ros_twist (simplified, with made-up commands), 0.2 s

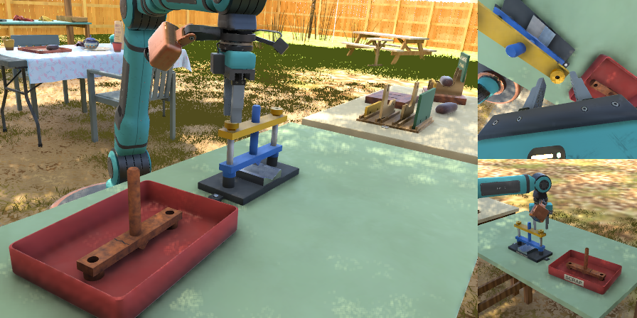R 795 -134 173, 0 -1 -100, 90 -43 0, 48. Base. Camera 1402 -653 372, -70 63 -35, 65 76 6

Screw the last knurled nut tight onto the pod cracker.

twist: {linear: {x: -0.058, y: 0.012, z: 0.114}, angular: {x: 0.00, y: 0.00, z: 0.00}}
gripper: {position: 0.061}
cmd_vel: {linear: {x: 0.000, y: 0.000}, angular: {z: 0.00}}
